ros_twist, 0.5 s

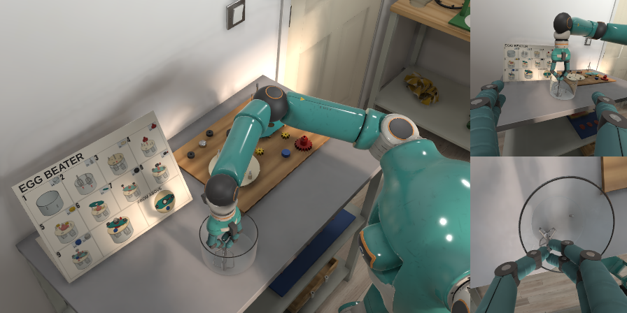R 507 -106 115, -3 -10 -99, -85 -52 7, 0, tips 0 -7 145, 12 8 147, -12 3 145. L 453 196 197, 36 -93 -7, -93 -37 0, 126, tips 0 75 145, 12 -74 147, -12 -74 147. Base. Camera 572 609 1170, -9 -69 -72, -99 13 0

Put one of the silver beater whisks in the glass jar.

right_twist: {linear: {x: 0.000, y: 0.000, z: 0.000}, angular: {x: 0.00, y: 0.00, z: 0.00}}
right_gripper: {position: 0.016}
right_thumb: {thumb_x: 0.000, thumb_y: -0.020, thumb_z: 0.000}
right_index: {index_x: 0.000, index_y: 0.017, index_z: 0.001}
right_middle: {middle_x: 0.000, middle_y: 0.024, middle_z: 0.002}
left_twist: {linear: {x: 0.000, y: 0.000, z: 0.000}, angular: {x: 0.00, y: 0.00, z: 0.00}}
left_gripper: {position: 0.126}
left_thumb: {thumb_x: 0.000, thumb_y: 0.000, thumb_z: 0.000}
left_index: {index_x: 0.000, index_y: 0.000, index_z: 0.000}
left_middle: {middle_x: 0.000, middle_y: 0.000, middle_z: 0.000}
cmd_vel: {linear: {x: 0.000, y: 0.000}, angular: {z: 0.000}}
